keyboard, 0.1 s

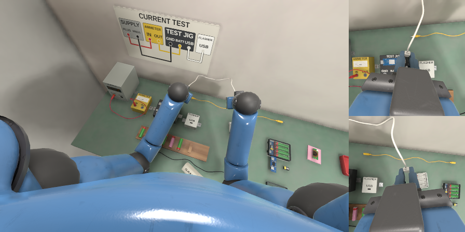R 283 578 385, 22 80 56, 97 -21 -9, 15. L 45 619 456, 14 82 55, 85 19 -49, 15. Base. Camera 782, 0 88 47, 100 0 0

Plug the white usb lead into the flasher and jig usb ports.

R> a8 s7 i2 e2 j2 x15 L> d10 f6 s11 i2 q2 l3 x15
